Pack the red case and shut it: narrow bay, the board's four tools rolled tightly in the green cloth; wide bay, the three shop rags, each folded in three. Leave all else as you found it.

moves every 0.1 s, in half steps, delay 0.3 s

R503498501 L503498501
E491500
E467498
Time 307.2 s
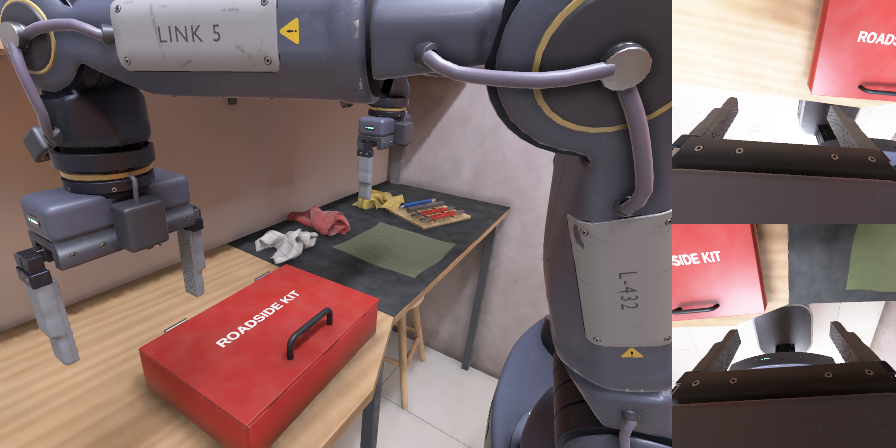C523 R524557417500600500556500583110e602502429 L458561323500600500556500583110e533501299

R504500499 E433497
E399495
E377495
E368494
E376495
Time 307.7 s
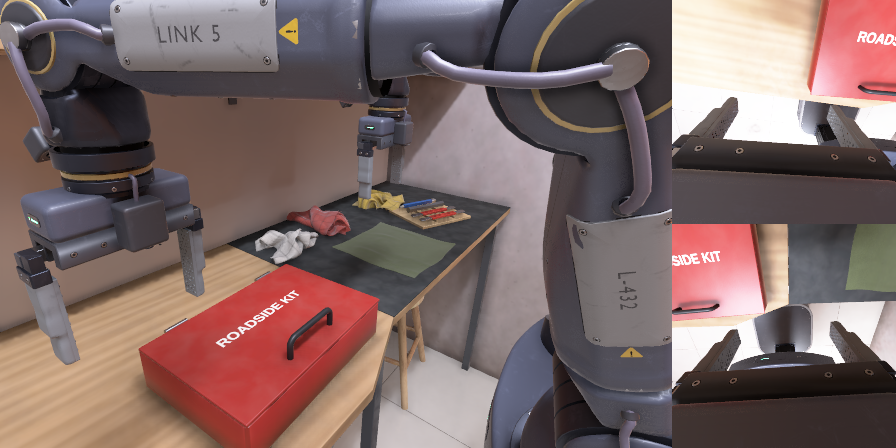C523 R524557417500600500556500583110e602502429 L458561323500600500556500583110e532501299

E401495
L503498499 E438497
hold
hold
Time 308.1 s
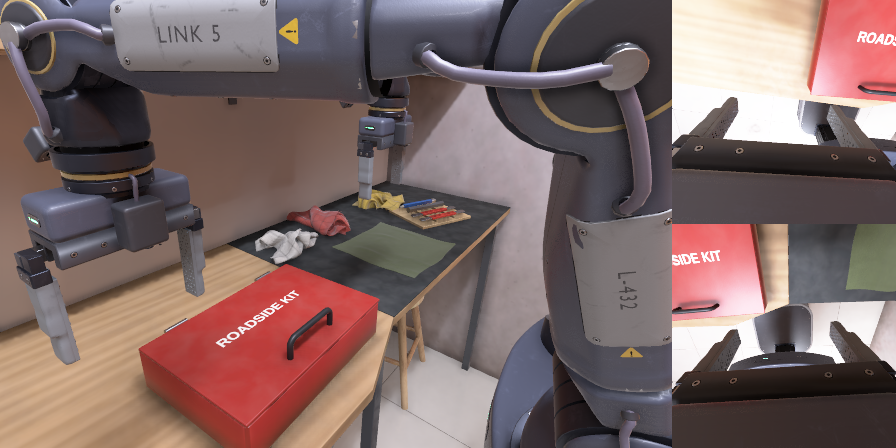C523 R524557417500600500556500583110e602502429 L458561323500600500556500583110e532501299

hold
hold
hold
hold
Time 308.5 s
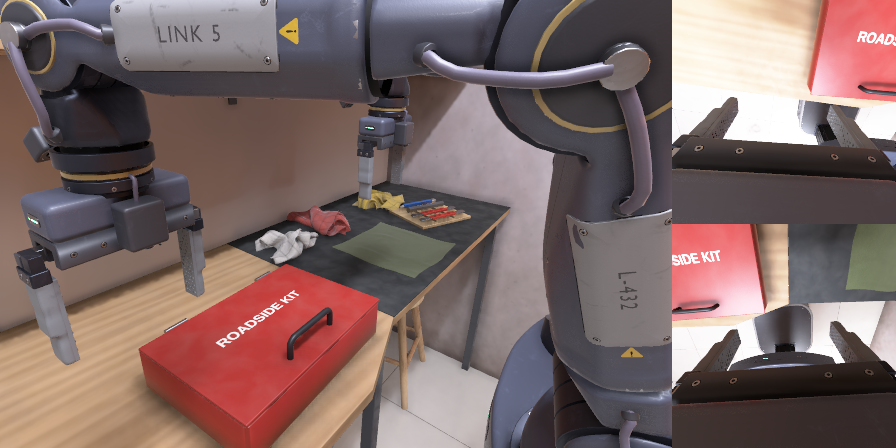C523 R524557417500600500556500583110e602502429 L458561323500600500556500583110e533501299

E501499
E509484
E525455
E544421
E558395
E563387
E555400
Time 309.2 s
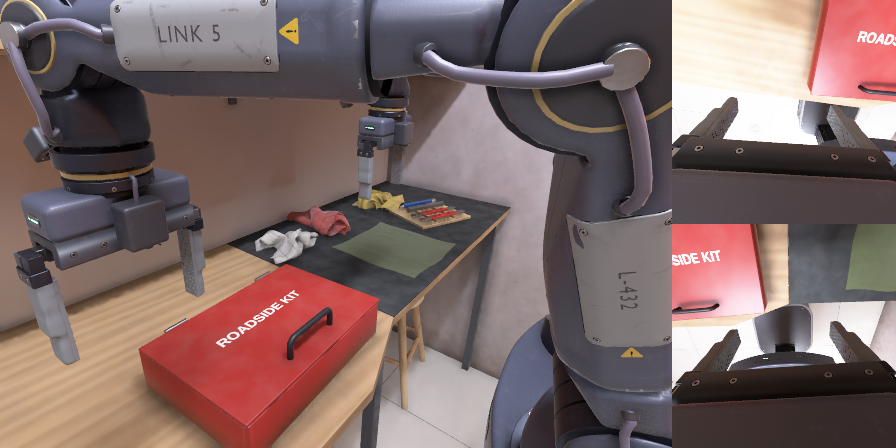C523 R524557417500600500556500583110e602502429 L458561323500600500556500583110e533501299

E539430
hold
hold
hold
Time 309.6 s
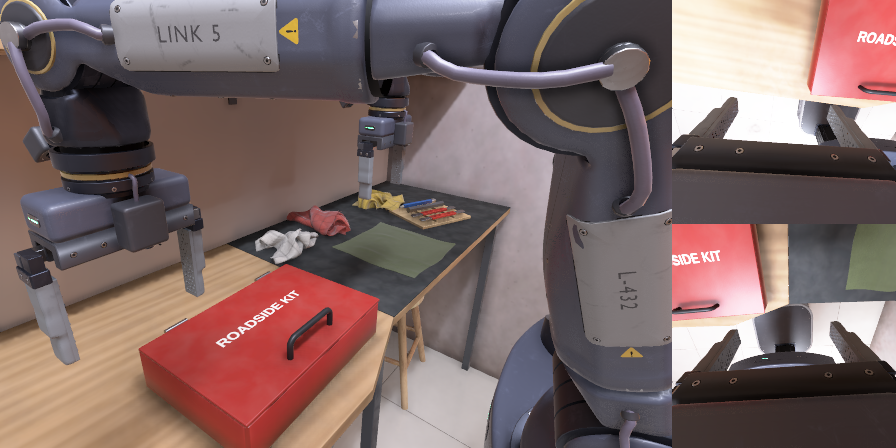C523 R524557417500600500556500583110e602502429 L458561323500600500556500583110e533501299

hold
hold
hold
hold
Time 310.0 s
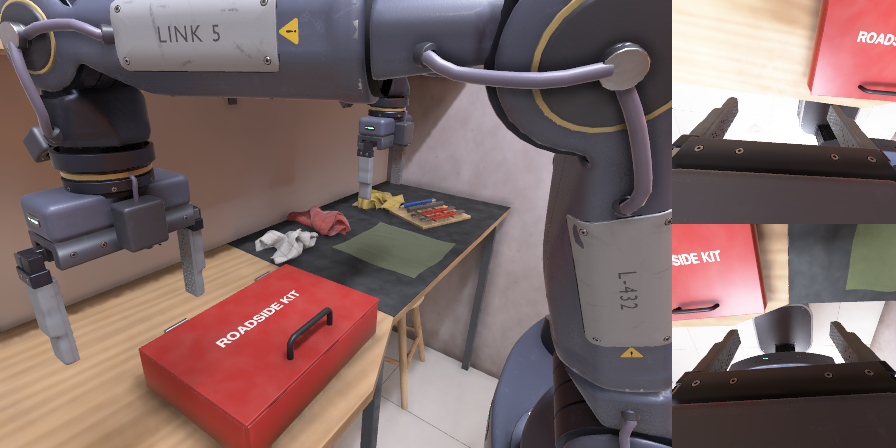C523 R524557417500600500556500583110e602502429 L458561323500600500556500583110e533501299

E505512
E516539
E530572
E542601
E547613
E543605
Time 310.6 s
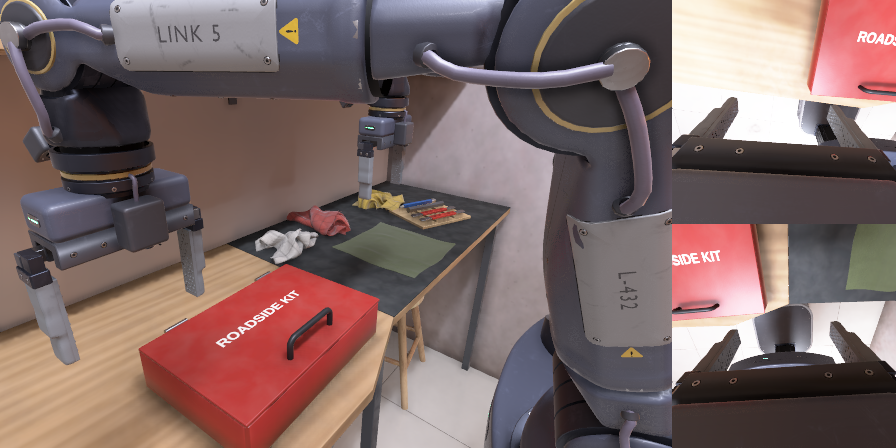C523 R524557417500600500556500583110e602502429 L458561323500600500556500583110e533501299

E532577
hold
hold
hold
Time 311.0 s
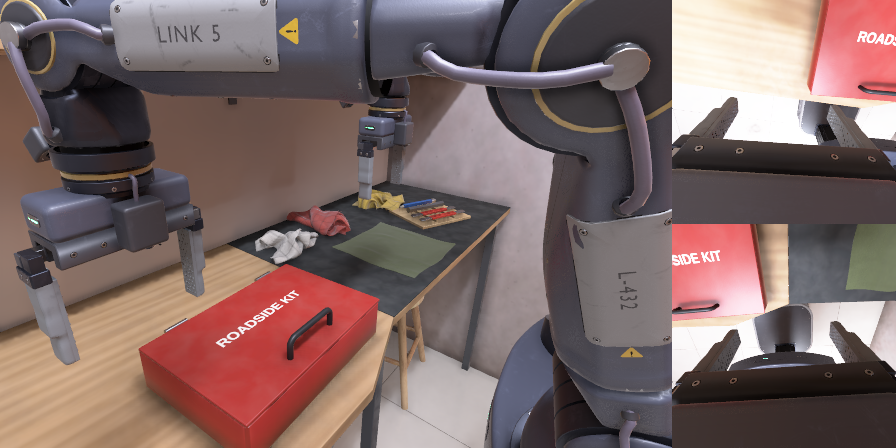C523 R524557417500600500556500583110e602502429 L458561323500600500556500583110e533501299

hold
hold
hold
hold
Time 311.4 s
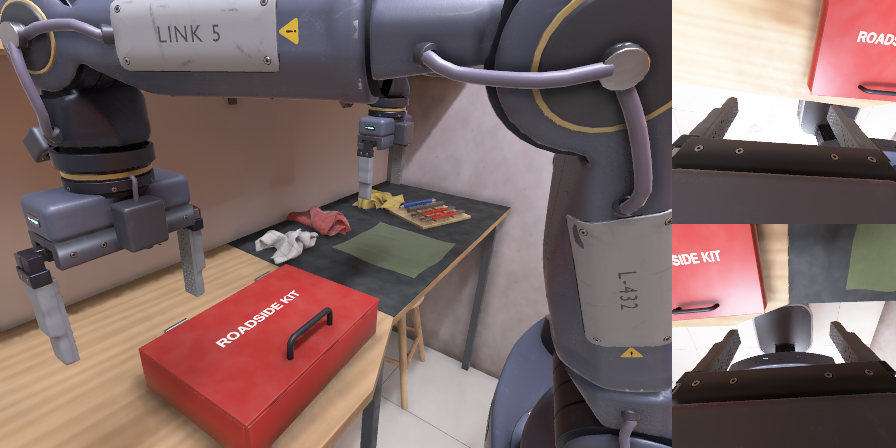C523 R524557417500600500556500583110e602502429 L458561323500600500556500583110e533501299

R497506499486504505495 L515506511498512508494
R494512499474510508489 L527514522497526514488
R496516501467512508500 L536518531497532517500
R493516497467512508484 L533518531497532517482
R492516498467512508500 L532518529497532517500
R492514498468512510493 L532518529497532514494
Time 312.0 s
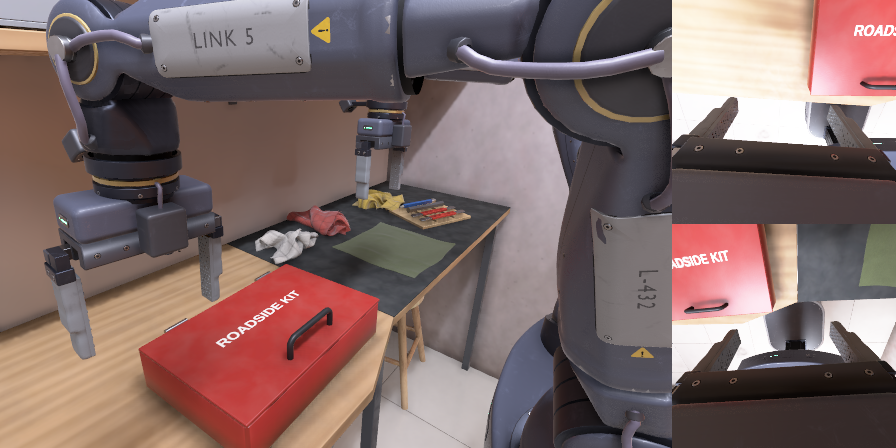C523 R523559416497599488560512579110e603502431 L461564326494600499566505575110e536500298

R492512498468512510500 L533518531497532514500
R492514498468510510494 L532518529497530517494
R492514498467510508500 L533518531497532517500
R493512500467512508495 L533516531497532517494
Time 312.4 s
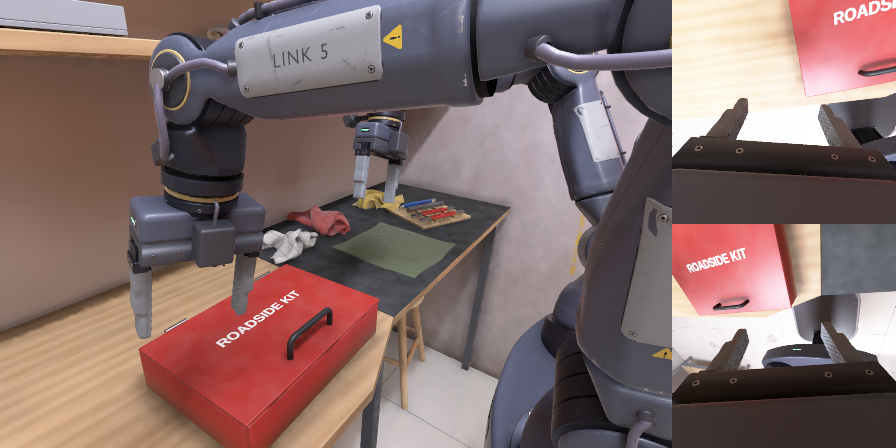C523 R521562416489593466565533569089e606504436 L467568332483598500580514558086e544497294

R492512498467512508500 L533518531499532516500
R493512500468512510494 L533518531499530516494
R491512501468512510500 L533518531497532517500
R491510501467512508495 L531516532497532517494
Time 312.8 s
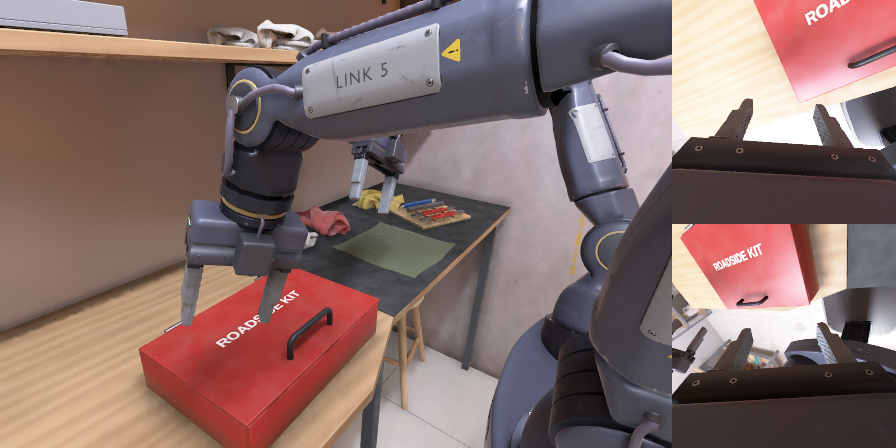C523 R519565416480582446567552553078e608507441 L474572339471596503589526538074e550497291

R491512501467512508500 L533518531499532516500
R491512501467512508495 L533518531499530516494
R491510501468510510500 L534518532497530517500
R491510501468512510494 L534518532496532515494
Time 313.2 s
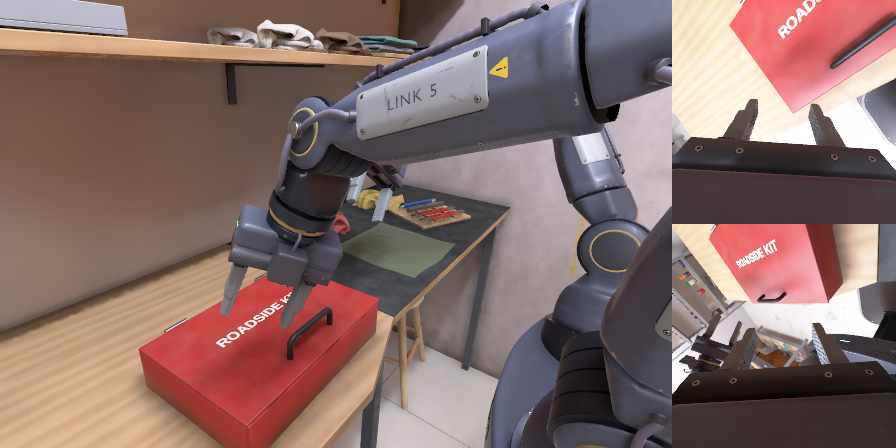C523 R517567416471568432567565536067e610510447 L479576344462592508591536519062e555496288

R492508503467512508500 L533516531497532514500
R492508503467512508495 L534516532499532516494
R491510504468510510500 L533518531497532517500
R492510503467512508495e505550543 L533518531497532517494
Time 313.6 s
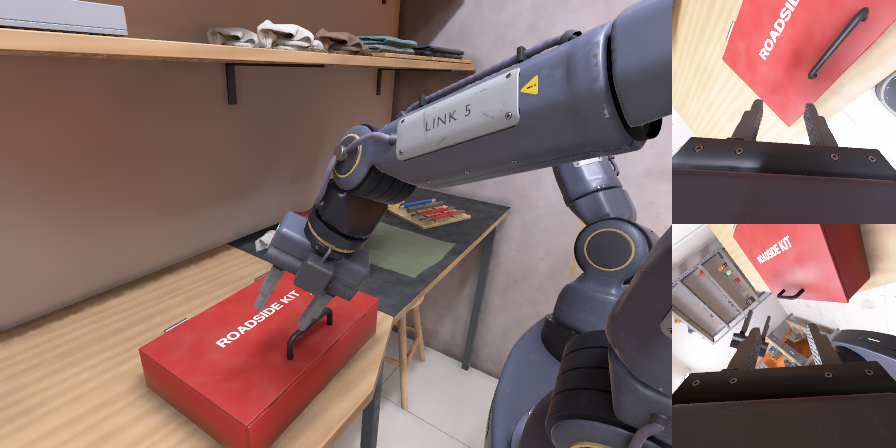C523 R514570417460545420565576510056e611516453 L487580352454587516588547494050e557497286

R491510504467512508500 L534518532497530517500
R492508506467512508494 L535518534499532516494
R492508506467512508500 L535518534499532516500
R493508505470510509500 L532516529497530514500
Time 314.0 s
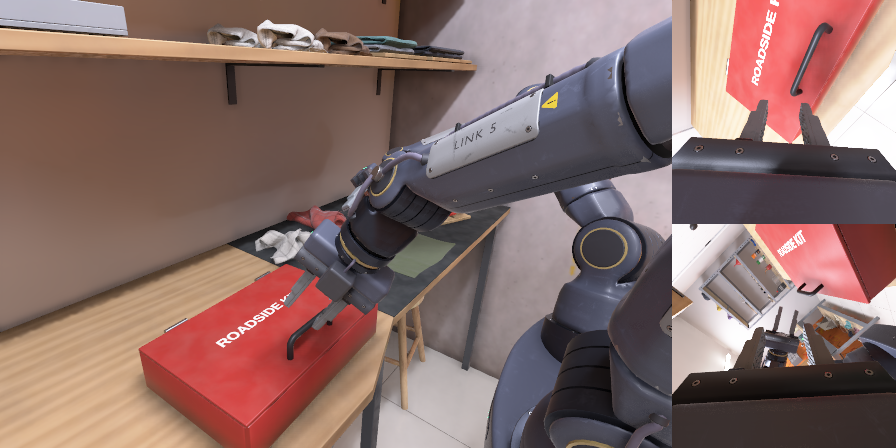C523 R512572418452526416560579490046e612524461 L493584358449583524580556477038e558497285

R495506503482506505500 L521510517498518508500
L508504504499506503500
hold
L502498499
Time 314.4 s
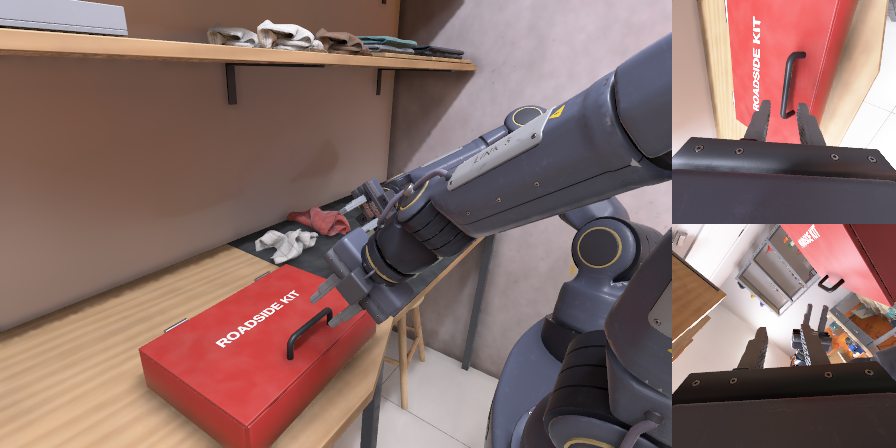C523 R510575419444501417553577465040e612536469 L500588366447577536564564457032e556497286

hold
hold
hold
R502498496
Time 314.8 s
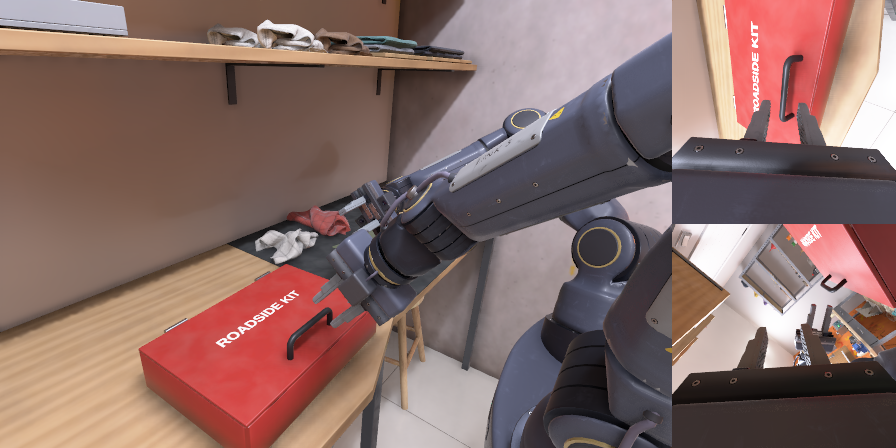C523 R510575419444500417553577464040e612538470 L501588366447577536563564457032e556497286

R504498495 L502498496
hold
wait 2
L492514506
L482528512
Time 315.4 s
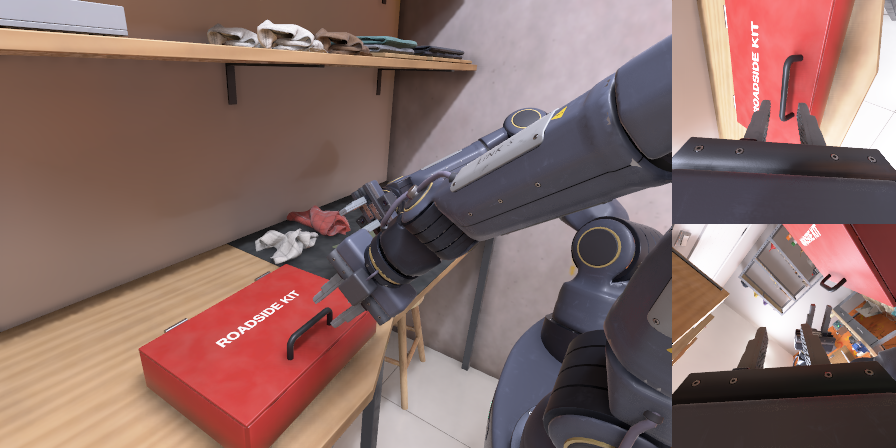C523 R510575419444500417553577464040e612537470 L501588366447577536563564457032e557497286

L475536517
L477536516
L479534515
L479532515
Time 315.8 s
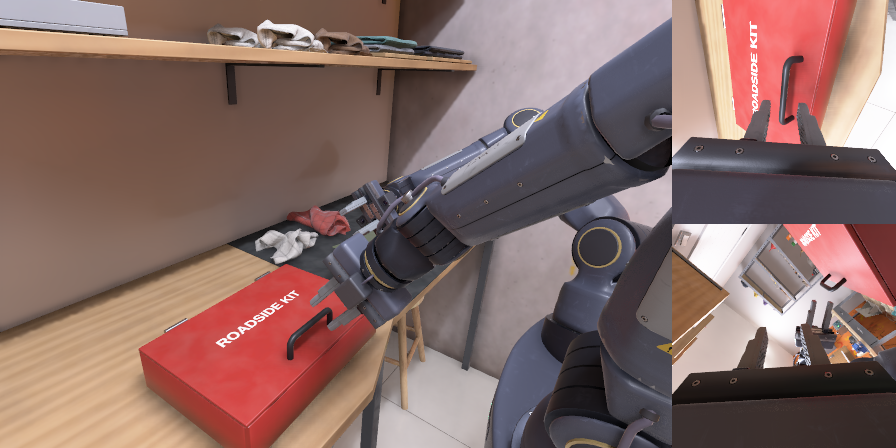C523 R510575419444500417553577464040e612537470 L499591367447577536563564457032e552496289

L486520507
R502498499
hold
L502498499501500502495
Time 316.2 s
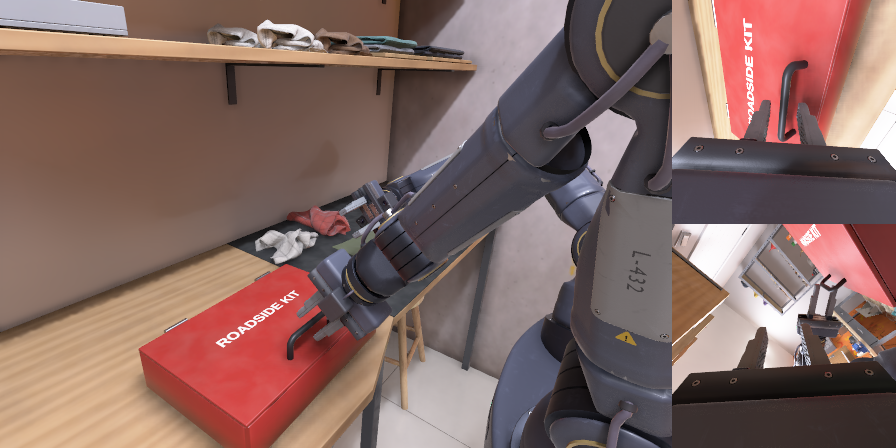C523 R510575419444500417553577464040e612537470 L494597370447577536564564457032e542497298

L502498499
hold
L502498499500500500495
L502498499500500500495
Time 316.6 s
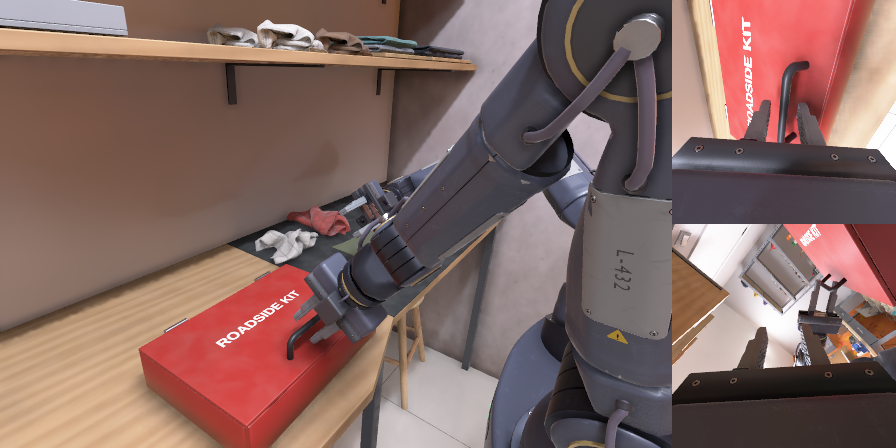C523 R510574419444500417553577464040e612537470 L493599371447576536563565457032e541498299

L502498499500500500495
L502498499500500500495
L502500499500500500495
L502500499500500500495
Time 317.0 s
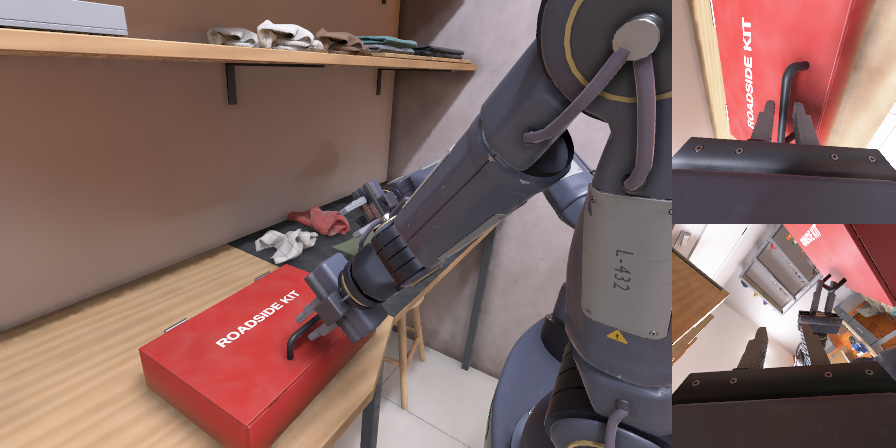C523 R510574419444500417553577464040e612537470 L493599371446576536563565457022e541498299

L501500497500500500495
L501498497500500500497
L501498497500500500497
hold
